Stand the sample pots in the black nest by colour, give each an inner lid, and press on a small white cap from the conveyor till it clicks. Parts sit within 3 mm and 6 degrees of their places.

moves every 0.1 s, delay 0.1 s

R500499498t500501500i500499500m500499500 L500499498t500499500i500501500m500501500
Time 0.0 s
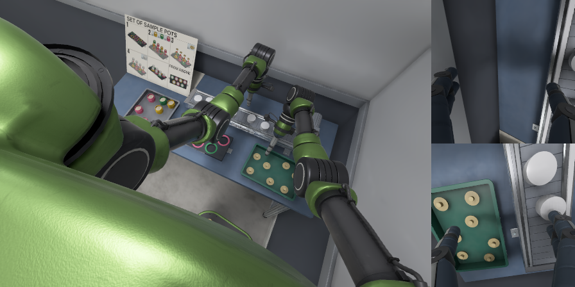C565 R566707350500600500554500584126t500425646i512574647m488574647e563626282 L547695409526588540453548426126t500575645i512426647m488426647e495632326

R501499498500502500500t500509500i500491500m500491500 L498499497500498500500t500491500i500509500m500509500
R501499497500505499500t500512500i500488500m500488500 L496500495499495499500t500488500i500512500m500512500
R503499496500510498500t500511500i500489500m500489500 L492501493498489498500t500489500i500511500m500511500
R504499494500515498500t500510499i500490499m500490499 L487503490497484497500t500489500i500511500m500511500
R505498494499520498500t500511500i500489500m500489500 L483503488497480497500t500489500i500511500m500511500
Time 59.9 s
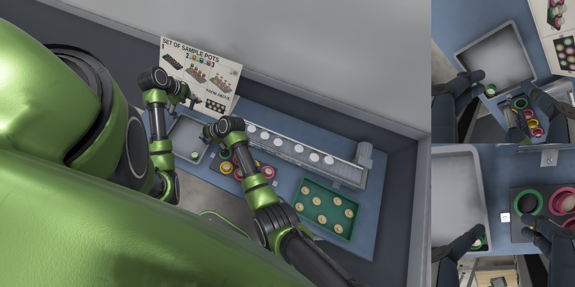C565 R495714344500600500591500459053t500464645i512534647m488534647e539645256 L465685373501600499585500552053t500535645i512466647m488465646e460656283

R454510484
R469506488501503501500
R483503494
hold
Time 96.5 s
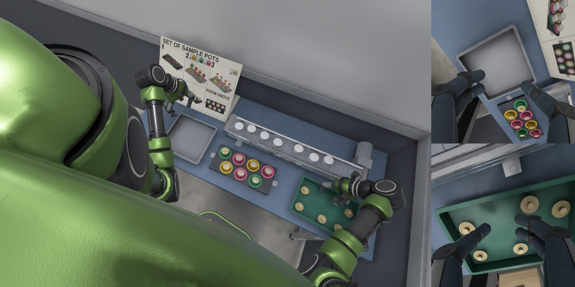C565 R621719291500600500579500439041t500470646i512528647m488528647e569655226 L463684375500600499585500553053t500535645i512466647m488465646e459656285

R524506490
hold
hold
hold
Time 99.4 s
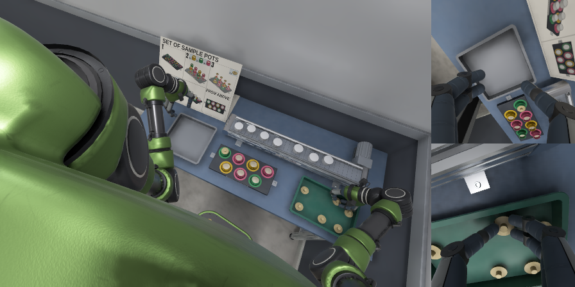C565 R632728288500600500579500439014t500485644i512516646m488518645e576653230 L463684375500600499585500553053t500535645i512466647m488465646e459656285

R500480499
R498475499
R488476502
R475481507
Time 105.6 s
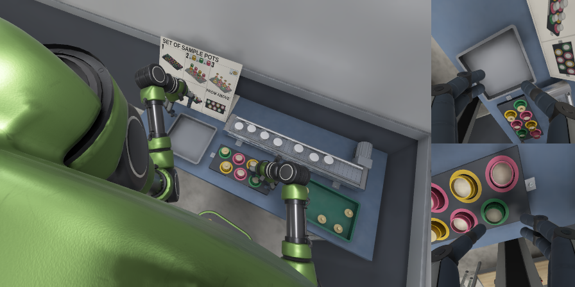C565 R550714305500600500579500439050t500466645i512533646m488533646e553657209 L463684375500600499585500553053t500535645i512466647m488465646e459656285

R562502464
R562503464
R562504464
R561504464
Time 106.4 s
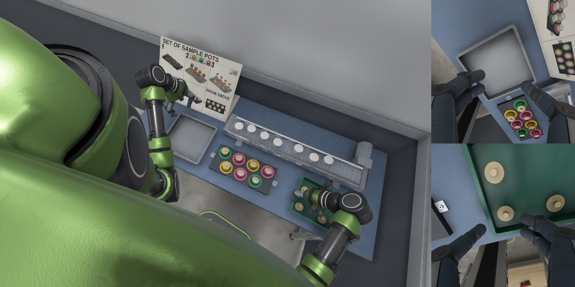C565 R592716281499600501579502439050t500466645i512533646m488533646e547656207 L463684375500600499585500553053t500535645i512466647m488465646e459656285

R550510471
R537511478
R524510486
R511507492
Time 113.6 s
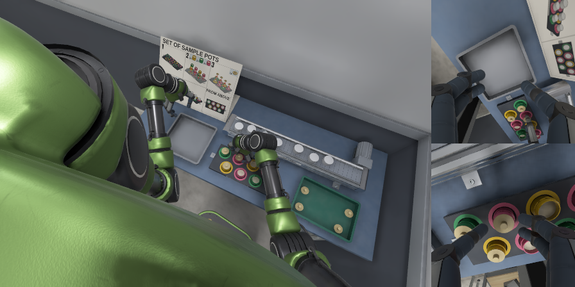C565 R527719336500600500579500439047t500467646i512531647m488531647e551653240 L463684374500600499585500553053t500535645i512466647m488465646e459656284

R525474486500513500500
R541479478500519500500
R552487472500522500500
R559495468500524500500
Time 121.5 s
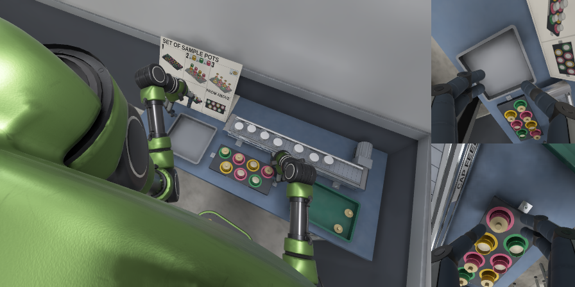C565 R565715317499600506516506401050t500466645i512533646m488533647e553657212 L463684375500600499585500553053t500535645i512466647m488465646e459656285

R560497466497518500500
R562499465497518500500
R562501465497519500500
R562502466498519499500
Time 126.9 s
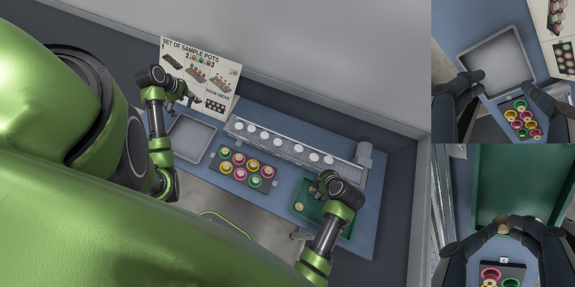C565 R600714298501600500480500402015t500484644i512516646m488515646e550656208 L463684375500600499585500553053t500535645i512466647m488465646e459656285

R437496533501482501500
R437497533500482501500
R438498533500481501500
R438498533501481501500
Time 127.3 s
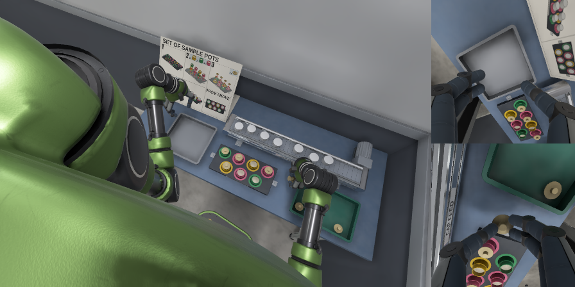C565 R578713310501600500502500400015t500484644i512516646m488515646e552657210 L463684375500600499585500553053t500535645i512466647m488465646e459656285

R438499533501481501500
R440501532501482501500
R446503528500484501500
R455505524500486501500
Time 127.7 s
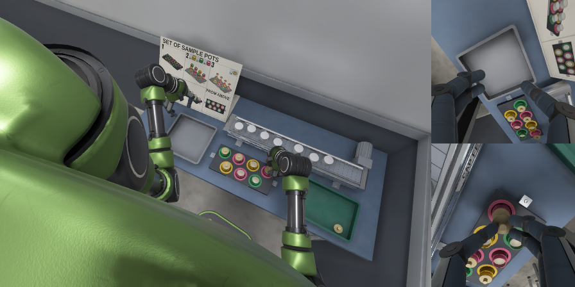C565 R557713321501600500524500403015t500484644i512516646m488515646e554657217 L463684375500600499585500553053t500535645i512466647m488465646e459656285

R468506517500490501500
R481507510501493501500
R491505503
hold
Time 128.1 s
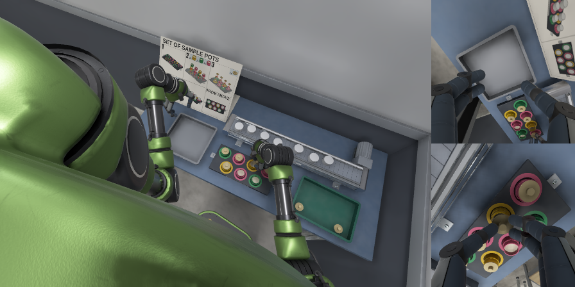C565 R545715327501600500537499407015t500484644i512516646m488515646e553656225 L463684375500600499585500553053t500535645i512466647m488465646e459656284

hold
R500500499500500501500
hold
hold
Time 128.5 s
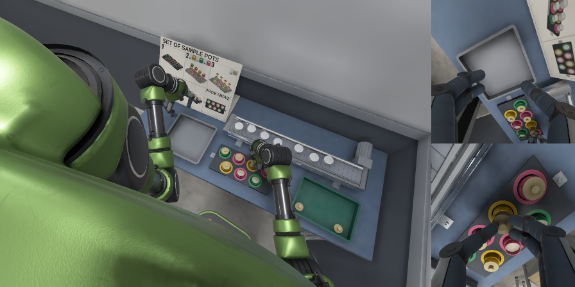C565 R544716328500600500538500408015t500484644i512516646m488515646e553656225 L463684375500600499585500553053t500535645i512466647m488465646e459656285

hold
R500503499
R500507498
R500510498
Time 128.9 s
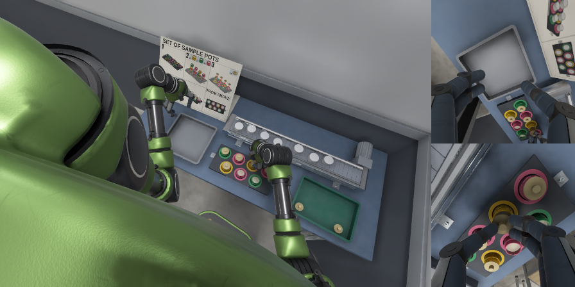C565 R544716328500600500538500408015t500484644i512516646m488515646e553656225 L463684375500600499585500553053t500535645i512466647m488465646e459656284

R500509499
R500508499
R500506499
hold
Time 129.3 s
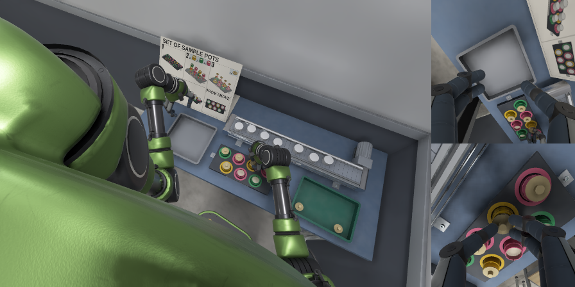C565 R543720328500600500538500408015t500484644i512516646m488515646e553656226 L463684375500600499585500553053t500535645i512466647m488465646e459656285

hold
hold
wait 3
R500499499t500503498i500498498m500498498
R500498499t500491501i500509500m500509500
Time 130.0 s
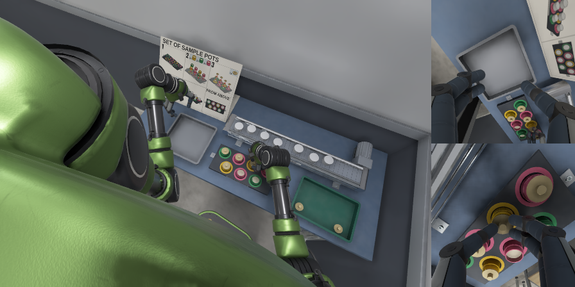C565 R543721328500600500538500408015t500484644i512516646m488515646e553656225 L463684375500600499585500553053t500535645i512466647m488465646e459656285

R500496499t500483502i500516501m500517501
R500490499t500481502i500517502m500518501
R502484497t500488501i500511501m500512501
R512482490m500505500
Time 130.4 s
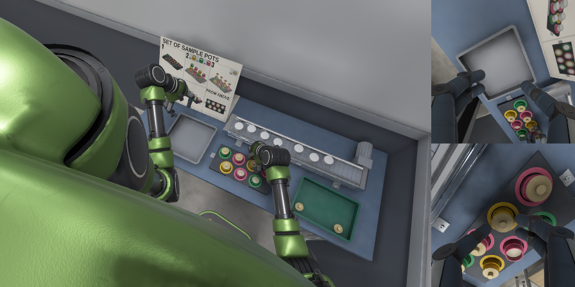C565 R543719328500600500538500408040t500471646i512528647m488528647e553656225 L463684375500600499585500553053t500535645i512466647m488465646e459656285

R524485480
R538489469
R548494461
R554497457
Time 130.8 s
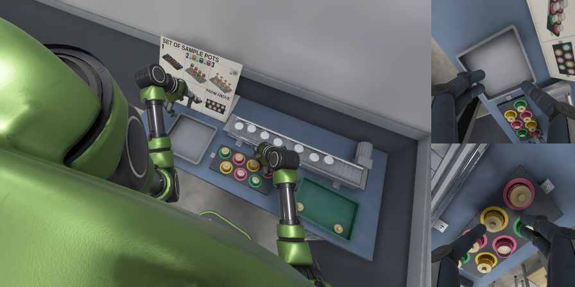C565 R550714323499600500538501408050t500466646i512533647m488533647e554657220 L463684375500600499585500553053t500535645i512466647m488465646e459656284

R556499456
R556499456
R556500456
R555501456
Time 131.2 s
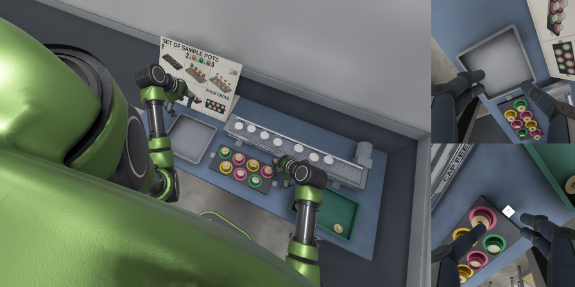C565 R569713309499600501538501408050t500466646i512533647m488533647e552657209 L463684375500600499585500553053t500535645i512466647m488465646e459656285

R555502456
R555502456
R556502456
R556503456
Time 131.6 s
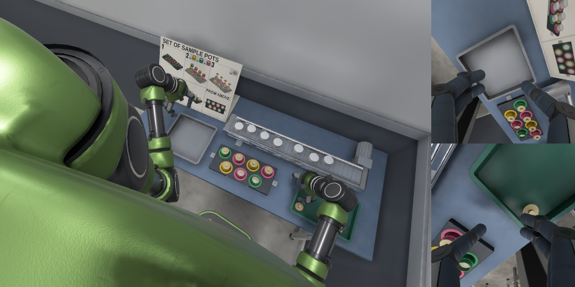C565 R588714294499600501538501408050t500466646i512533647m488533647e548656205 L463684375500600499585500553053t500535645i512466647m488465646e459656285

R556504456499500499500
R556505456
R556506456
R554508458
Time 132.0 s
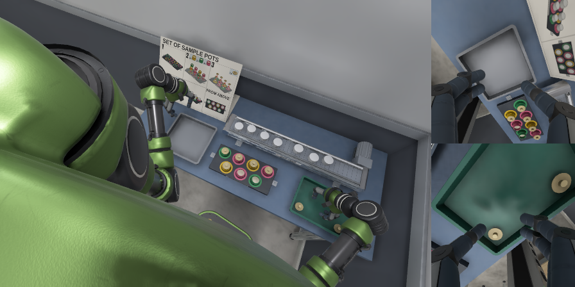C565 R607715280499600501538501408050t500466646i512533647m488533647e547656209 L463684375500600499585500553053t500535645i512466647m488465646e459656285

R549510462
R537511471
R524511480
R512508489
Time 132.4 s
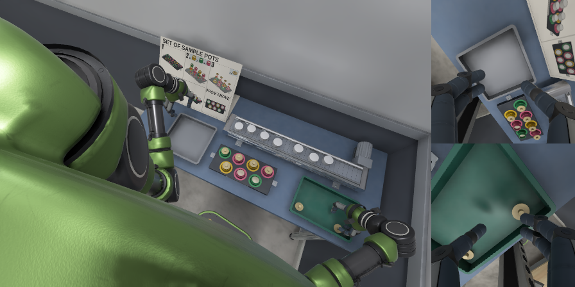C565 R624718267499600501538501408050t500466646i512533647m488533647e553657214 L463684375500600499585500553053t500535645i512466647m488465646e459656285

R505504495
hold
hold
hold
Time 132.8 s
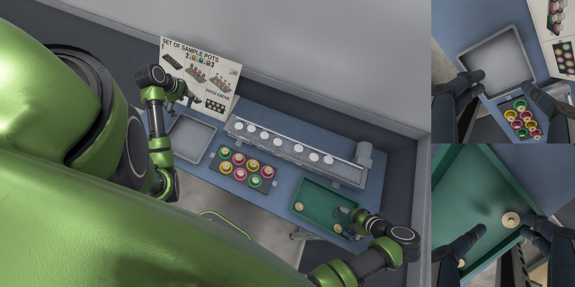C565 R627721264500600500538500408050t500466646i512533647m488533647e555657215 L463684375500600499585500553053t500535645i512466647m488465646e459656285

R499501508
R499503516
R499508515
R499511508
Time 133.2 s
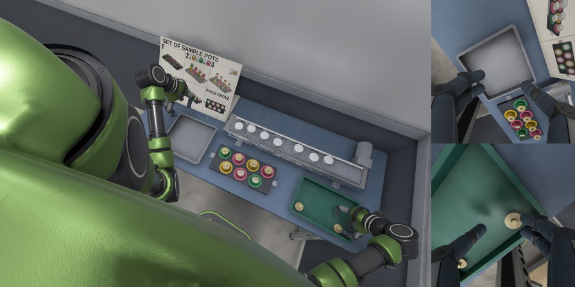C565 R627721267500600500538500408050t500466646i512533647m488533647e555657215 L463684375500600499585500553053t500535645i512466647m488465646e459656285

R499512502
R500509500
R500505503
R501502506
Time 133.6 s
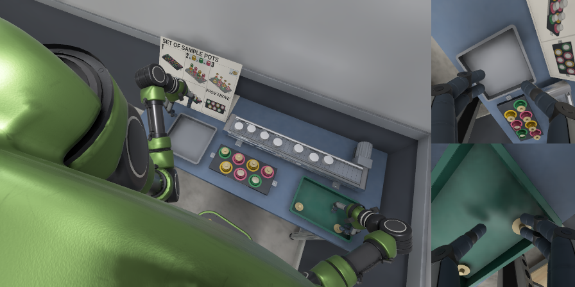C565 R626725269500600500538500408050t500466646i512533647m488533647e556657215 L463684375500600499585500553053t500535645i512466647m488465646e459656285

R501501509
R502501511
R502501511
R502501511
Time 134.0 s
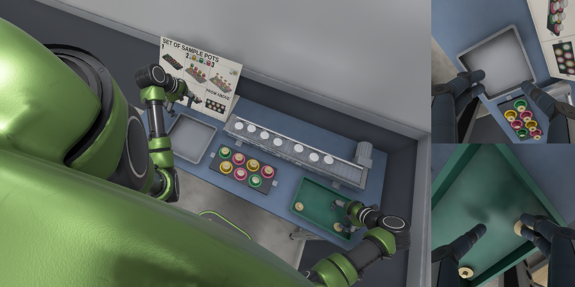C565 R627725272500600500538500408050t500466646i512533647m488534646e558657217 L463684375500600499585500553053t500535645i512466647m488465646e459656285

R502500509
R501499508
R500495505
R500491500m500499500
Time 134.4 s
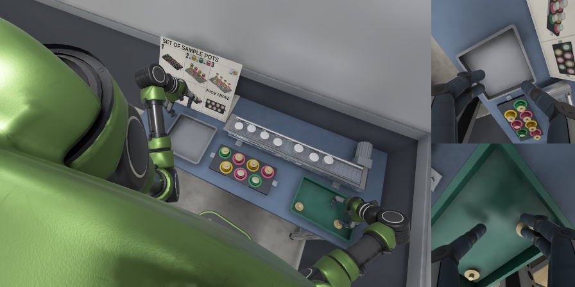C565 R628725275500600500538500408050t500466646i512533647m488534647e560656218 L463684375500600499585500553053t500535645i512466647m488465646e459656285

R500488485
R499489472
R499493470
R499497477
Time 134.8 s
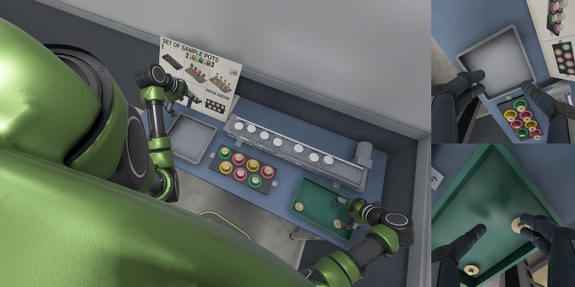C565 R628722272500600500538500408050t500466646i512533647m488533647e558657216 L463684375500600499585500553053t500535645i512466647m488465646e459656285

R500499487
hold
hold
hold
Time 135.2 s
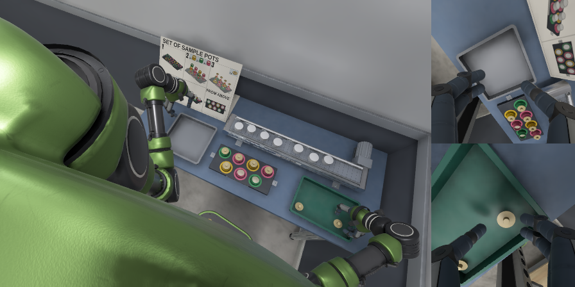C565 R628721267500600500538500408050t500466646i512533647m488533647e556657215 L463683375500600499585500553053t500535645i512466647m488465646e459656285

hold
hold
R499501496
R499502494
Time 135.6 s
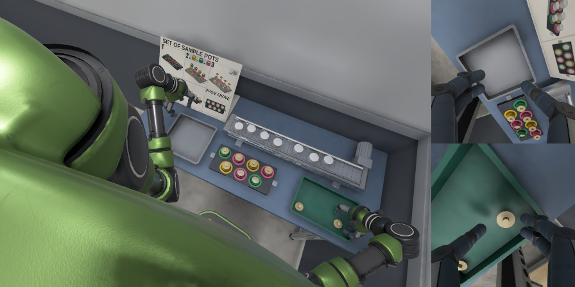C565 R628721266500600500538500408050t500466646i512533647m488533647e556657215 L463684375500600499585500553053t500535645i512466647m488465646e459656285

R499502494
hold
hold
hold
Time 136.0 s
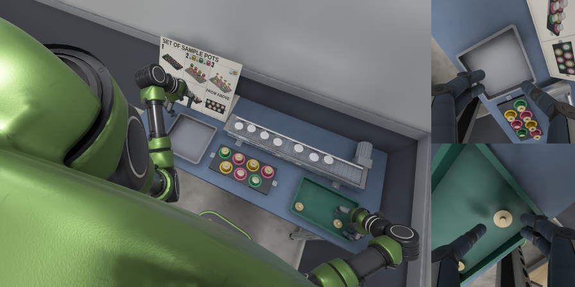C565 R628722265500600500538500408050t500466646i512533647m488533647e556657215 L463684375500600499585500553053t500535645i512466647m488465646e459656285

R499509499t500504500i500496500m500496500
R498518499t500505500i500495500m500495500
R498520499t500505500i500495500m500495500
R499516499t500505500i500495500m500495500
R500508499500500499500t500505500i500495500m500495500
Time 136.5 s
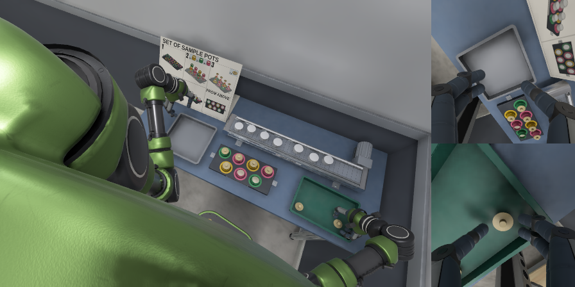C565 R627727265500600500538500408042t500470646i512529647m488529647e556657215 L463684375500600499585500553053t500535645i512466647m488465646e459656285

R500504499t500505500i500495500m500495500
Rt500505500i500495500m500495500
Rt500505500i500495500m500495500
R499499499t500505500i500495500m500495500
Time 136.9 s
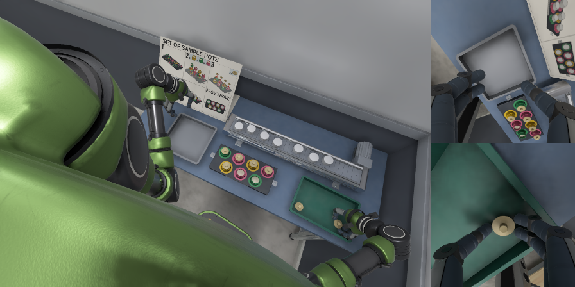C565 R627729265500600500538500408031t500476646i512524647m488524647e556657215 L463684375500600499585500553053t500535645i512466647m488465646e459656285

Rt500501500i500499500m500495500
Rt500505498i500496499m500497499
R500499499t500510496i500492497m500493497
Rt500513495i500490497m500492497
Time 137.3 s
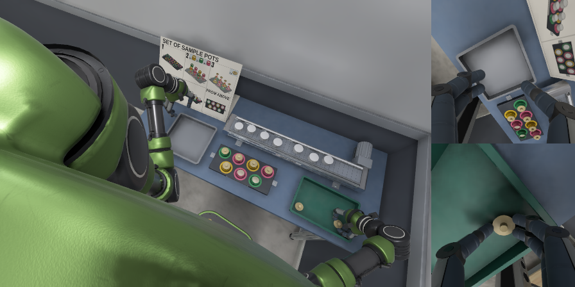C565 R627729265501600500538500408027t500477646i512522647m488521647e556657215 L463684375500600499585500553053t500535645i512466647m488465646e459656285

Rt500506498i500495498m500496498
R499500499t500501500i500498500m500499500
R499500499t500501500i500499500m500500501
Rt500502500i500498500m500499500
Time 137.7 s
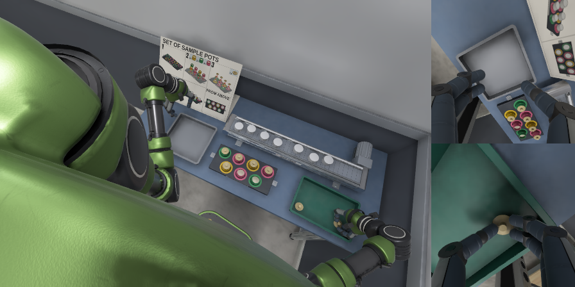C565 R628728265501600500538500408015t500484643i512517645m488516645e556657215 L463684375500600499585500553053t500535645i512466647m488465646e459656285

R500499499t500503500m500498500
R500495499t500504499i500497499m500497499
R500489499i500496499
R500481500t500505498m500496499
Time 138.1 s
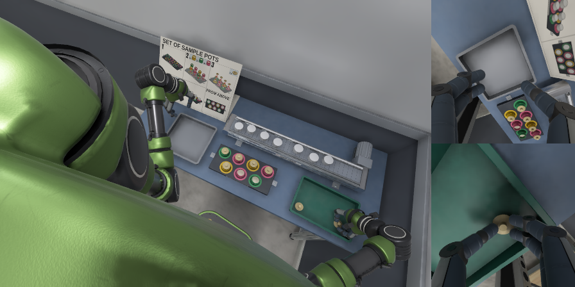C565 R627727265500600500538500408015t500484644i512517645m488516645e556657215 L463684375500600499585500553053t500535645i512466647m488465646e459656285

R497475501t500506498i500495499
R486475507t500507497i500494498m500495498
R473478514t500508497m500494498
R457484522i500493498m500493498
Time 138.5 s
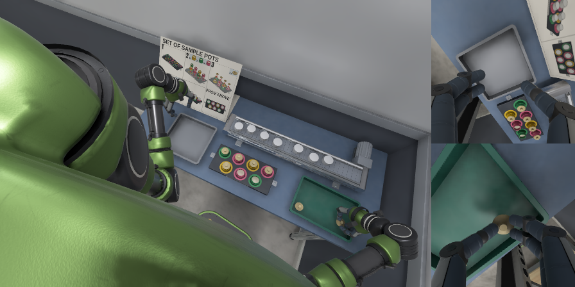C565 R625720266501600500538500408015t500485644i512517646m488516645e554657214 L463683375500600499585500553053t500535645i512466647m488465646e459656285

R446488528
R440491531
R438492532
R438493533
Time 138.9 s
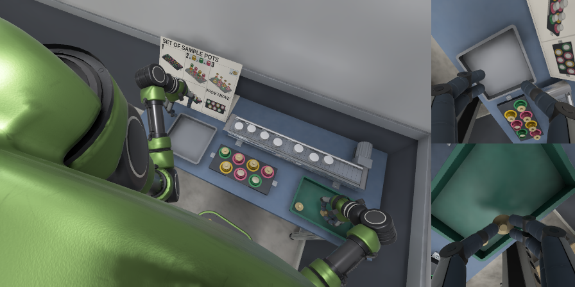C565 R607716276501600499538499408015t500485644i512517646m488516646e546656209 L463684375500600499585500553053t500535645i512466647m488465646e459656285

R438494533
R438495533
R438496533
R438496533
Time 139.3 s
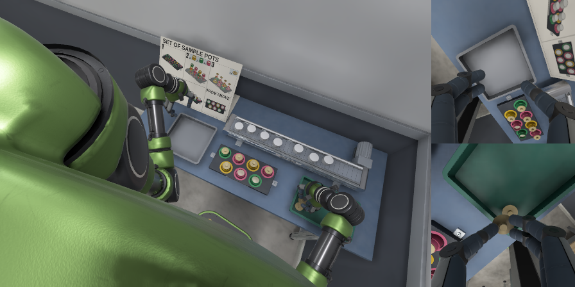C565 R586714287501600499538499408015t500485644i512517646m488516646e544655201 L463684375500600499585500553053t500535645i512466647m488465646e459656285

R438497533
R437498533
R437499533
R439501533
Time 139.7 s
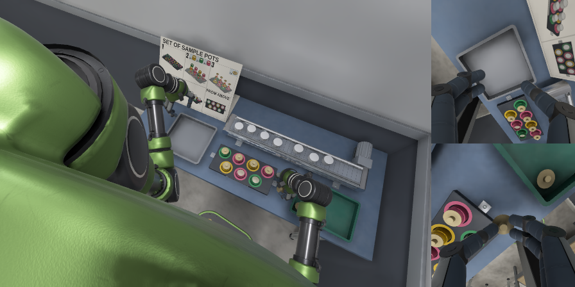C565 R565713299501600499538499408015t500485644i512517646m488516646e549655199 L463684375500600499585500553053t500535645i512466647m488465646e459656285

R444504531
R456507524
R470509515
R485507507
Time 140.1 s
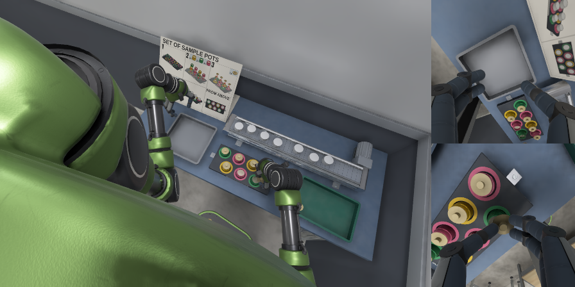C565 R547714309501600500538499408015t500485644i512517646m488516646e554656205 L463684375500600499585500553053t500535645i512466647m488465646e459656285

R494504502
hold
hold
hold
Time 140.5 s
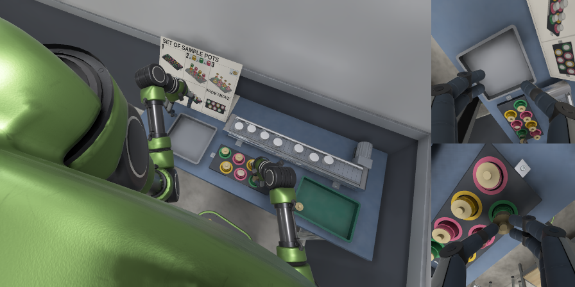C565 R544716310501600500538500408015t500485644i512517646m488516646e554657207 L463684375500600499585500553053t500535645i512466647m488465646e459656285

R500504499
R500508499
R500511499
R500509499
